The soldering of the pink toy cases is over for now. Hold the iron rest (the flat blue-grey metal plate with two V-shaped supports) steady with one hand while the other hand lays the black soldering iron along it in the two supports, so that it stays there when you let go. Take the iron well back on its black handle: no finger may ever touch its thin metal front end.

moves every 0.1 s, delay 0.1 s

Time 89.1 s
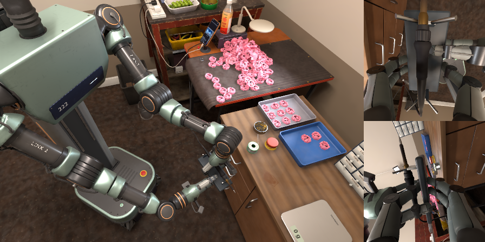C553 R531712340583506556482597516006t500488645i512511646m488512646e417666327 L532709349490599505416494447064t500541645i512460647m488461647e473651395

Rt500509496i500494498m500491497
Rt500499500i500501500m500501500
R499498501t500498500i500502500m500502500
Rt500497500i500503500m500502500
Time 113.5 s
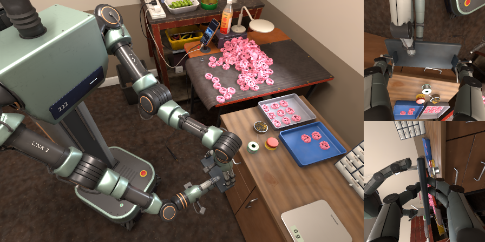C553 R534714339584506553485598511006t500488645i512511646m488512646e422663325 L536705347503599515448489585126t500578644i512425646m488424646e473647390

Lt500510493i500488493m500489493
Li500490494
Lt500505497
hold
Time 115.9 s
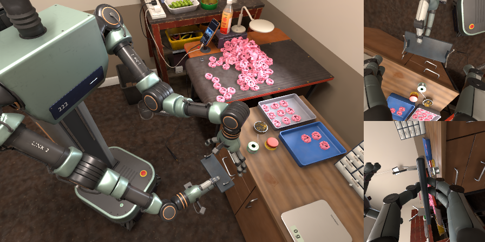C553 R534714339584506553486598511006t500488645i512511646m488512646e422663325 L539687350499600492433505574126t500588637i512413639m488413639e475651397

Lt500497503i500504503m500504503
Lt500492505i500508505m500509505
Lt500489507i500511507m500511507
Lt500490506i500510506m500510506
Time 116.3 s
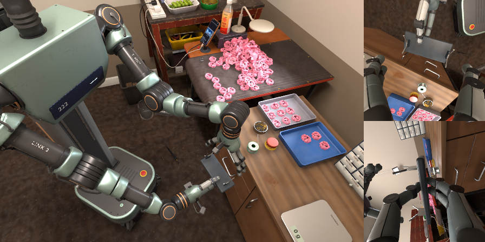C553 R534714339584506553486598511006t500488645i512511646m488512646e422663325 L539687350499600491433506574126t500583641i512418642m488418642e475651397

hold
hold
hold
hold
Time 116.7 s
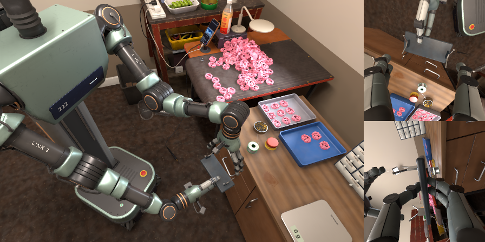C553 R534714339584506553486598511006t500488645i512511646m488512646e422663325 L539687350499600491433506574126t500575646i512426646m488426646e475651397

L495498514499496497500t500491500i500509500m500509500
L491498528498492495500t500488500i500512500m500512500
Rm500481492 L487499541496488493500i500512500m500512500
L486499548496485492500t500492499i500511499m500511499
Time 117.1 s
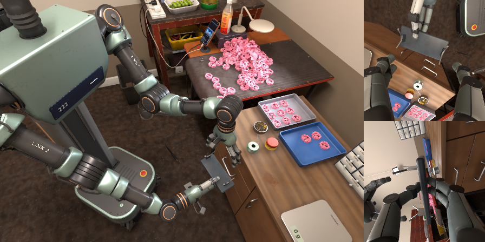C553 R534714339584506553486598511006t500488645i512511646m488512646e422663325 L537687358505599489427511568113t500566646i512435647m488435647e471656400

R498497501 L485500551496485492500t500493500i500511500m500511500
L485500551496485491500t500494500i500511500m500512500
L485500551495484491500t500494500i500512500m500512500
L484502551495484492500t500493500i500512497m500512497
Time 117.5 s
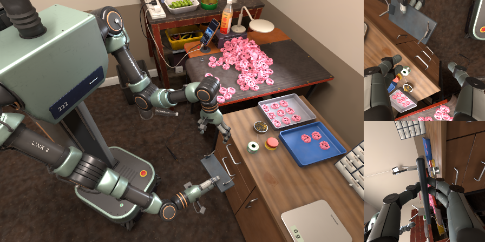C553 R534714339584506553486598511006t500488645i512511646m488512646e422663325 L531687379521597485416525549093t500558646i512448647m488448647e459671416

R497496501501500500500 L483506550496485494500t500492500i500512493m500512492
R496496501503499501500 L482510548497485495500t500492500i500513487m500513486
R496496501 L480516547497485497500t500491499i500512487m500512487
R497495500503499501500 L480521543497487499500t500491494i500511490m500511491
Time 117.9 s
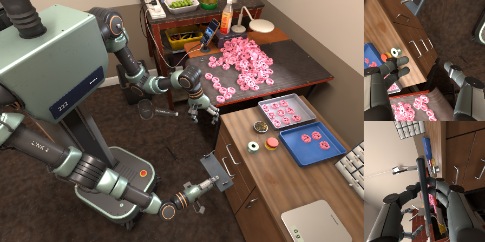C553 R533713339584506554485598513006t500488645i512511646m488512646e421664325 L524691400533593486410536526067t500549646i512465638m488465637e449677444

R496496501503499502500 L479527540497488501500t500491491i500508495m500505496
R496495501503499502500 L478530537497489503500t500490488i500502499
R496495501504500501500 L477533534498490504500t500488488i500503500m500503500
R496495500504500501500 L477534533498490504500t500490492m500503500
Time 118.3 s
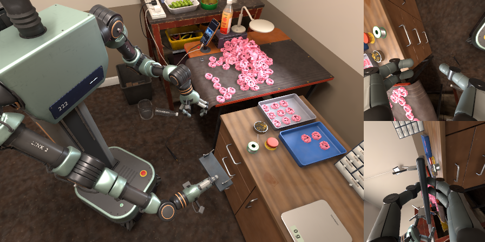C553 R532712340583506555482597517006t500488645i512511646m488512646e419665326 L513705419533594488406534507045t500534634i512473631m488472631e439667480

L478535533498490504500t500492496
L478535532498490505500t500503503i500502499
L478534531498490505500t500500502i500506498m500506498
L478534532498491505500t500499499i500501500m500501500
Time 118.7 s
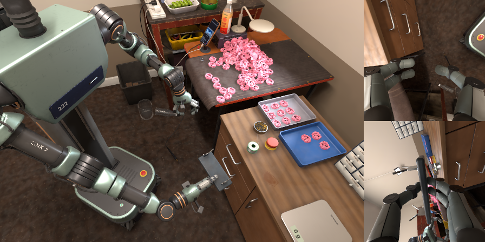C553 R531712340583506555481596519006t500488645i512511646m488512646e418666326 L504721433528596490404527492038t500531632i512476630m488476630e434654496

L478534532498491504500t500492496i500502500m500502499
L478535532498490504500t500487494i500504498m500504498
L478535532498490505500t500498500i500498501m500498501
L478534532498491505500t500502501i500497501m500497501
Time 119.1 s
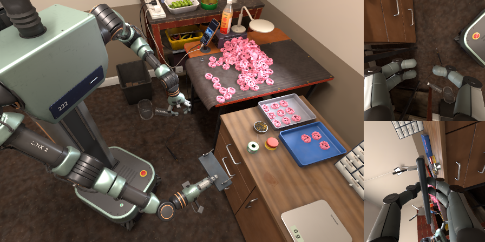C553 R531712340583506555481596519006t500488645i512511646m488512646e418666326 L496734445523597490404521479026t500522628i512479629m488479629e430648502

L478534532499491504500
L478534532499491504500
L477534532498490505500
L478534533498490505500
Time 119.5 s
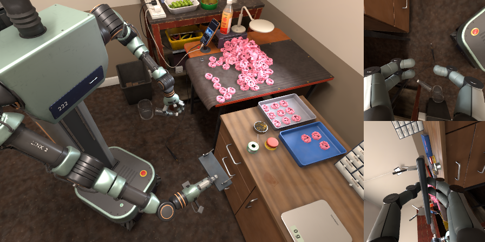C553 R531712339583506555481596519006t500488645i512511646m488512646e418666326 L486750459518598491407514465033t500526630i512475631m488475630e425646504

L478534532498491504500
L478535532498491504500
L478534531498491505500
L479533531499491505500
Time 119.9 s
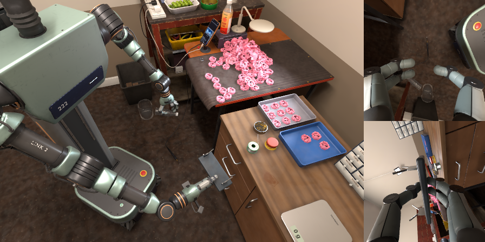C553 R531712340583506555481596519006t500488645i512511646m488512646e418666326 L477766473512599489412506452033t500526630i512475631m488475630e420648501

L482529527499492504500
L485523521499493503500
L491512512
hold
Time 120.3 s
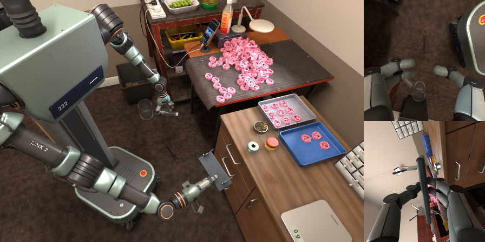C553 R531712340583506555481596519006t500488645i512511646m488512646e418666326 L469777483508599488418500443034t500526630i512475631m488475630e419654496

hold
hold
hold
hold
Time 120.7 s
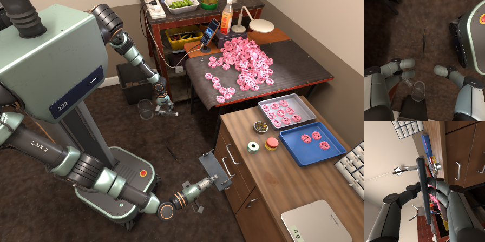C553 R531712339583506555481596519006t500488645i512511646m488512646e418666326 L469777484508599489418500443034t500526630i512475631m488475630e419654496

R499499500
Rt500521489m500480491
R499498499
hold
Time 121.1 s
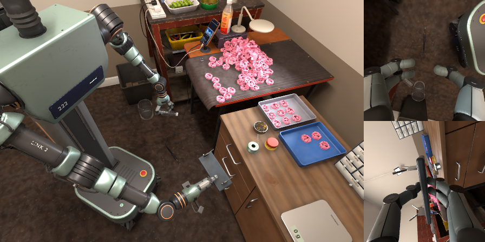C553 R531712340583506555481596519006t500488645i512511646m488512646e419666326 L469777484508599489418500443034t500526630i512475631m488475630e419654496

hold
R499498500
R499500500e502500498 L499501500
R499504500e501505499 L499505500e500506499
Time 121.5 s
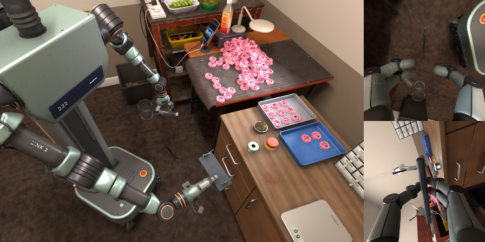C553 R532712339583506555481596519006t500488645i512511646m488512646e419665326 L469777484508599489418500443034t500526630i512475631m488475630e419654496

R499508500e500510500 L500509500e500511500
R499512500e500515500 L500513500e500514501
R499515500e500518500 L499516500e500518501
R499520500e502519498 L499521499e500522499
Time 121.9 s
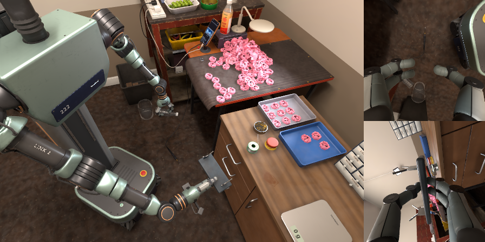C553 R532717339583506555481596519006t500488645i512511646m488512646e419669326 L469783484508599489418500443034t500526630i512475631m488475630e419658496

R499522499e505517496 L499524500e500524497
R499522499e506516496 L499523500e501524497
R498522500e504517497 L499522500e500523498
R498520500e502519498 L500520499e500522499
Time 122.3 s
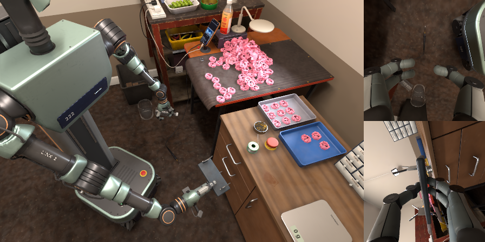C553 R532728339583505555481596519006t500488645i512511646m488512646e420677325 L469793484508599489418500443034t500526630i512475631m488475630e419668495

R499517499e501519499 L500519499e500520500
R499516500e500520500 L499518500e500519501
R499518500e501519499 L499519500e500520500
R499518500e501519500 L499518500e500519501
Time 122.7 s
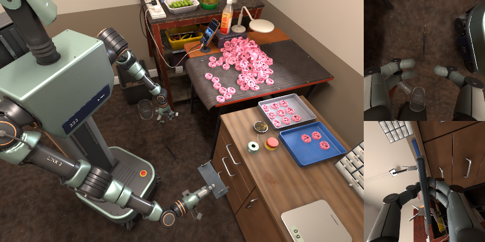C553 R531736339583506556481596519006t500488645i512511646m488512646e421685325 L469802484508599489418500443034t500526630i512475631m488475630e419678494

R499517500e500521500 L499518499e500520501
R499517500e499521501 L499518500e500519501
R499518500e502519499 L500519500e500520500
R499519500e501520499 L500520500e500521500
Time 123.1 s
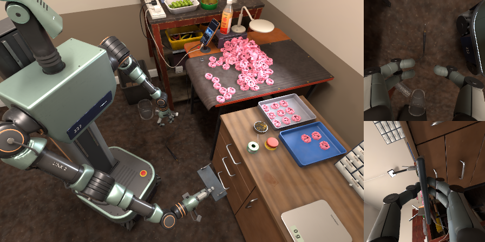C553 R531745339583506555481596519006t500488645i512511646m488512646e421694325 L469810484508599489418500443034t500526630i512475631m488475630e419686494

R499518499e500521500 L500519500e500520501
R499517500e499521501 L499518500e500519501
R499518500e501519499 L499519500e500520500
R499518500e501519499 L499519500e500521500
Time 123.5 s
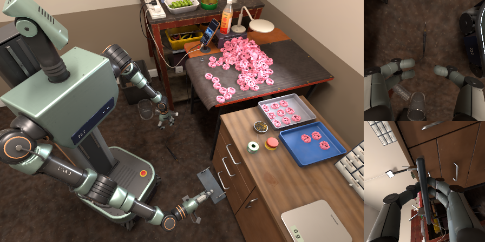C553 R532754339583506555481596519006t500488645i512511646m488512646e421703325 L469819484508599489418500443034t500526630i512475631m488475630e419695494

R499517499e500521500 L500519500e500520500
R499518500e500520499 L500519500e500520500
R499518500e500521500 L500518500e500520501
R499518500e500521500 L499519499e500520501
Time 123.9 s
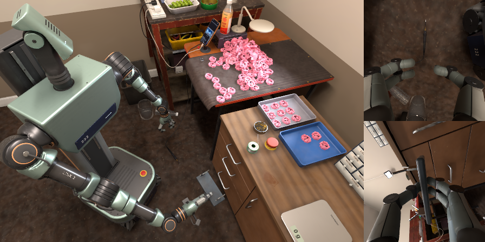C553 R531762339583506555481596519006t500488645i512511646m488512646e421711325 L469828484508599489418500443034t500526630i512475631m488475630e419704494

R499518500e500520500 L499519500e500520500
R499518500e500520500 L499519500e500521500
R499518500e501519499 L500519500e500521500
R499518500e500520500 L500519500e500520500
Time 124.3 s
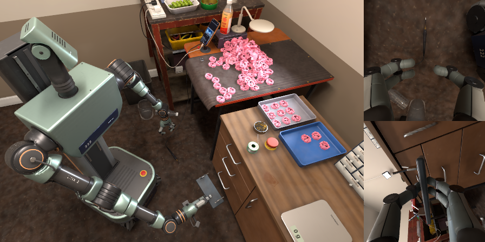C553 R531772339583506555481596519006t500488645i512511646m488512646e421723325 L469838484508599489418500443034t500526630i512475631m488475630e419715494

R499518500e500520499 L500519499e500520500
R499518500e500520500 L500519500e500520500
R499518500e500520499 L499519500e500520500
R499517500e499521500 L499517500e500519501
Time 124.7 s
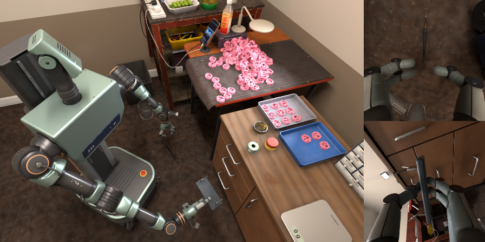C553 R531780339583506555481596519006t500488645i512511646m488512646e421729325 L469846484508599489418500443034t500526630i512475631m488475630e419721494

R499514500e497523502 L499515500e499517503
R499510500e494523504 L500511500e500513505
R499507500e497515502 L500508500e500509503
Re500506500 Le500505501
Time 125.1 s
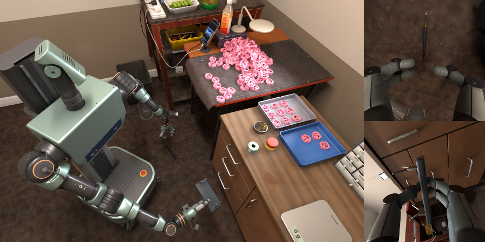C553 R531786339583506556481596519006t500488645i512511646m488512646e419739326 L469852484508599489418500443034t500526630i512475631m488475630e419728496

hold
hold
R499499500
R499501500e501502499 L500502500
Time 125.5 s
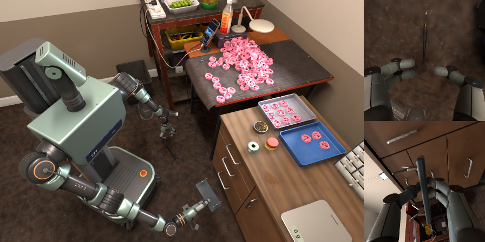C553 R531787339583505556481596519006t500488645i512511646m488512646e419740326 L469852484508599489418500443034t500526630i512475631m488475630e419729496

R499506500e501507499 L499507500e500508500
R499513500e500514499 L499513500e500514500
R499518499e502518498 L500519500e500520499
R500523499e506516495 L500524500e501525496
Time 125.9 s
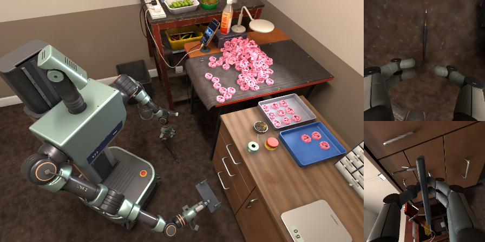C553 R531791340583506555481596519006t500488645i512511646m488512646e419743326 L469857484508599489418500443034t500526630i512475631m488475630e419733496

R500522500e506516496 L500524500e500524497
R499520500t500520490m500479490e502519498 L500521500e500521499
R499517500e500520500 L500518499e500520500
R499518500e501519499 L500519500e500520500
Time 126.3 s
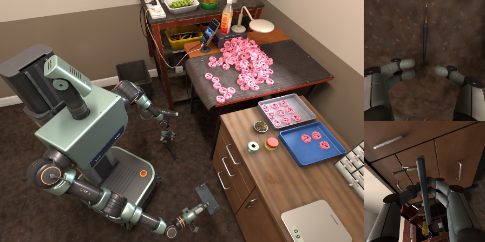C553 R531801339583505556481596519006t500488645i512511646m488512646e421751325 L469867484508599489418500443034t500526630i512475631m488475630e419743494

R499517500e501519500 L499518500e500519500
R500517500e501519499 L500518500e500519500
R500518500e501520499 L500519500e500520500
R500518500e500521500 L500519500e500521501
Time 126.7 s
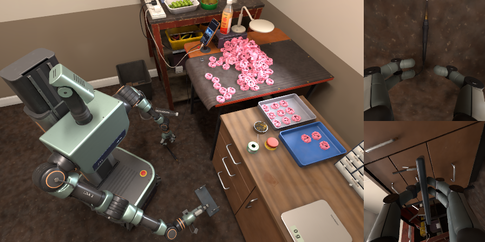C553 R531810339583506555481596519006t500488645i512511646m488512646e421759325 L469876484508599489418500443034t500526630i512475631m488475630e419751494

R499518500e500521500 L500519499e500520500
R499518500e500520500 L500518500e500520500
R499519500e501520499 L500519500e500520500
R499517499e499521500 L499519500e500520501
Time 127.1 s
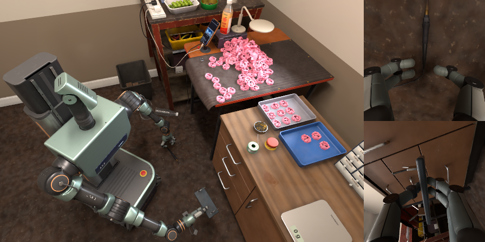C553 R531819339583506555481596519006t500488645i512511646m488512646e421768325 L469884484508599489418500443034t500526630i512475631m488475630e419760494

R500513499e495524503 L500515500e499516503
R499508500e494521504 L500508500e499511505
Re497510502 L500502500
hold
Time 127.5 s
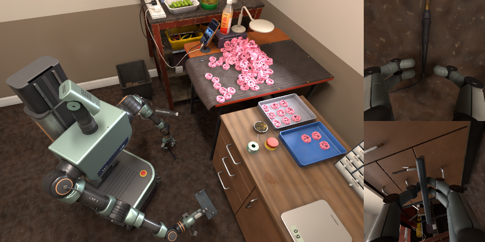C553 R531824339583506556481596519006t500488645i512511646m488512646e419778326 L469890484508599489418500443034t500526630i512475631m488475630e419767496

hold
hold
hold
L502508497t500499500i500501500m500501500
L504517494
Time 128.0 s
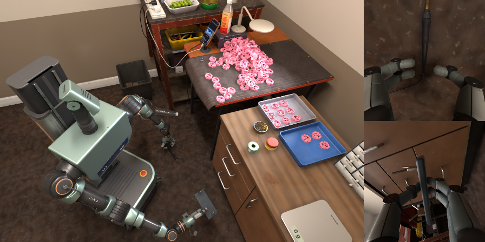C553 R531824339583505556481596519006t500488645i512511646m488512646e419778326 L469890484508599489418500443034t500526630i512475631m488475630e419767496

L505522492
L505522493
L503519495
L501515497
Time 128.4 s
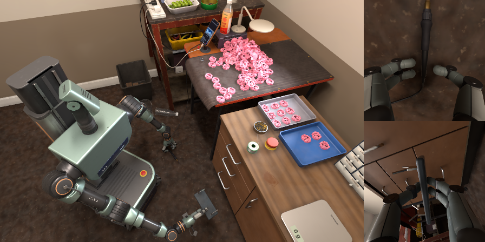C553 R531824339583506555481596519006t500488645i512511646m488512646e419778326 L471899481508599488418500443032t500525629i512476631m488476630e422775487

L501511499501501500500
L501509499
L501505500500500500500
hold
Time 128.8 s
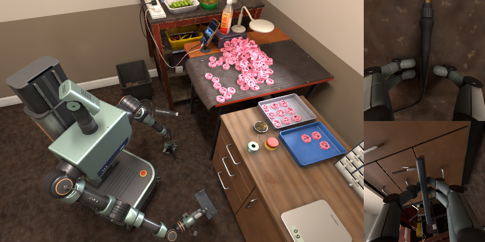C553 R531824339583506555481596519006t500488645i512511646m488512646e419778326 L472905480508599489417500444032t500525629i512476631m488476630e425779482

R500498500
Lm500499502
hold
L499502499
L499503499m500498503
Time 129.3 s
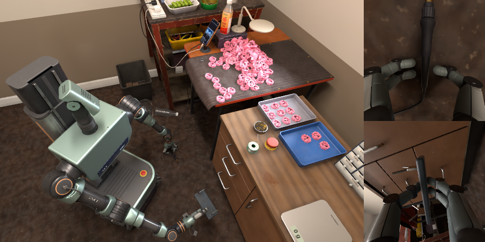C553 R531824339583506555481596519006t500488645i512511646m488512646e419778326 L472905480508599489418500443031t500525629i512476631m488477629e426779481

L498503499
hold
Lm500497504
Lt500500501
Lt500496501i500504500m500501503
L498502499i500505500m500503502
L498500499t500495501i500505500
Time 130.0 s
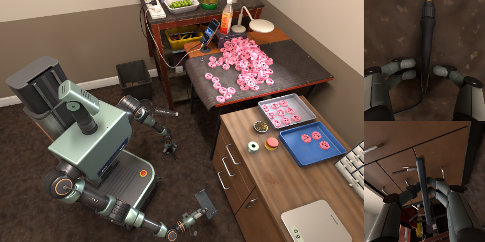C553 R531824339583505555481596519006t500488645i512511646m488512646e419778326 L472905480508599489418501443031t500525629i512477631m488477629e426780481

Li500505500m500504502
Lt500497500i500505500
Lt500497500i500505500m500504501
Lt500497500i500505500m500504501
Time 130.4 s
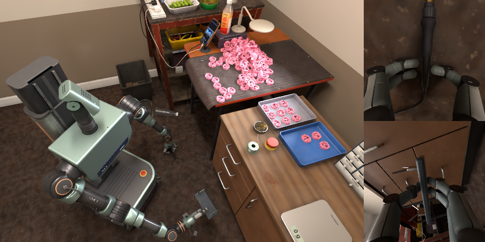C553 R531824339583506555481596519006t500488645i512511646m488512646e419778326 L472905480508599489417501444022t500520630i512483631m488479630e426779481

Lt500497500i500505500m500504501
Lt500497500i500505500m500504501
Lt500497500i500505500m500499501
Lt500499498i500502499m500501500
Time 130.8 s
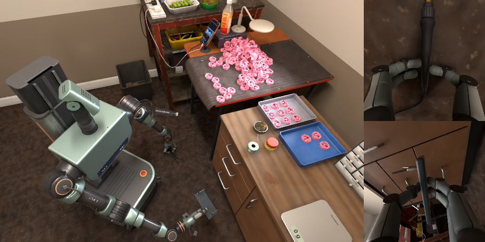C553 R531824339583506555481596519006t500488645i512511646m488512646e419778326 L472905480508599489417501444016t500517630i512488631m488481630e426779481

Lt500494495i500505496m500506498
L498501499t500489492i500509493m500510496
Lt500488493i500510494m500510496
Lt500489495i500512494m500507498
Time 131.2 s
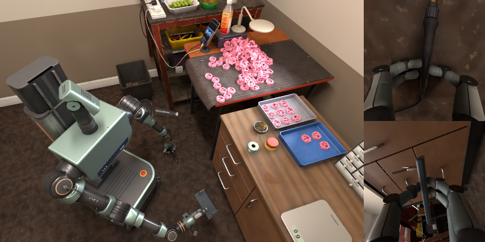C553 R531824339583506555481596519006t500488645i512511646m488512646e419778326 L472905480508599489418500443011t500515628i512489630m488484628e426780481

hold
Lt500493498i500510496m500502501
Lt500493497i500511495m500503500
Lt500491496i500512494m500505499
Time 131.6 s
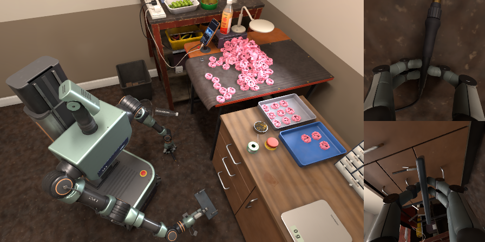C553 R531824339583506555481596519006t500488645i512511646m488512646e419778326 L472905480508599489418500443009t500514628i512489630m488486628e426780481

Lt500490494i500513493m500506497
hold
Lt500488494i500514493m500507497
hold
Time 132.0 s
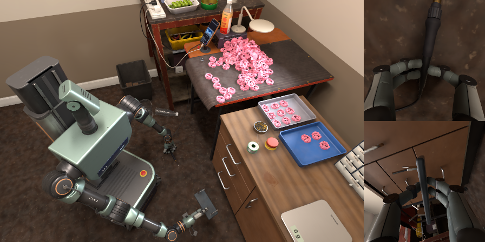C553 R531824339583506555481596519006t500488645i512511646m488512646e419778326 L472905480508599489418500443008t500514628i512489630m488487628e426780481

hold
L500496500
L500492500
L500489500
Ri500483493 L501486500i500515491
L500479501498500498500
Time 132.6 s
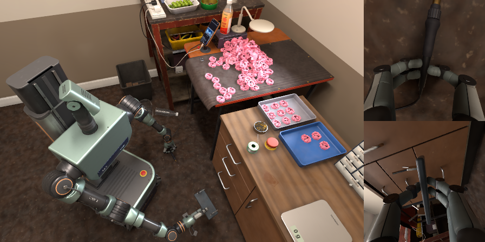C553 R531824339583506555481596519006t500488645i512511646m488512646e419778326 L471902480507599489418500443008t500513629i512489631m488487629e423777485

L500472501496500497500
L499469501495500496500
L500472499494500496500
L499482499495500497500
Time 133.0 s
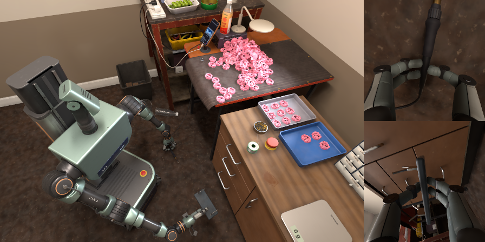C553 R531824339583506555481596519006t500488645i512511647m488512646e419778326 L472892480511598484418500443008t500513629i512489631m488487629e420770493

L500493500
hold
hold
hold
